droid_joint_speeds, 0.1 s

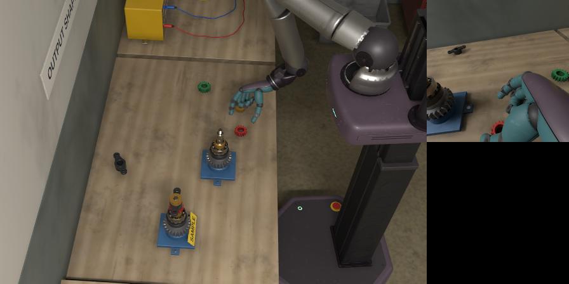R joints 44 82 -14 113 -58 -74 51, 364 -154 90, 33 60 -73, 88 -48 0, 42, tips 15 8 124, 15 86 126, 7 44 74, -10 41 64, -21 39 58. Torso joints 914. Base. Camera 576 1091 1536, -6 -62 -78, -100 7 2

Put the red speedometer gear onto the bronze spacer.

[0.12, 0.22, -0.08, -0.33, -0.13, 0.00, 0.08, 0.56, 0.000, 0.000, 0.000, 0.000, 0.000, 0.000, 0.000, 0.000, 0.000, 0.000, 0.000, 0.000, 0.000, 0.000, 0.000, 0.000, 0.000, 0.000, 0.00]
